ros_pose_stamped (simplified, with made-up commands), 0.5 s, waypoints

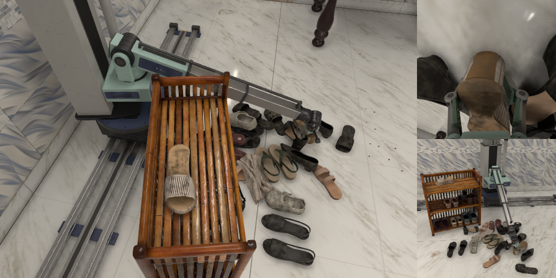R 1062 -100 27, 18 26 -95, -95 -21 -24, 63. Base. Camera 436 -1170 1386, 0 61 -79, 100 -1 0
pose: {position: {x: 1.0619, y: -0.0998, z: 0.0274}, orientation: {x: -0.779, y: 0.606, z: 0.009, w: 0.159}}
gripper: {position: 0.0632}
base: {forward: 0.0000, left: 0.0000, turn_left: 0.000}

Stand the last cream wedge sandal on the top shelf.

pose: {position: {x: 1.0621, y: -0.0999, z: 0.0483}, orientation: {x: -0.782, y: 0.604, z: 0.012, w: 0.157}}
gripper: {position: 0.0533}
base: {forward: -0.0001, left: -0.0005, turn_left: 0.000}
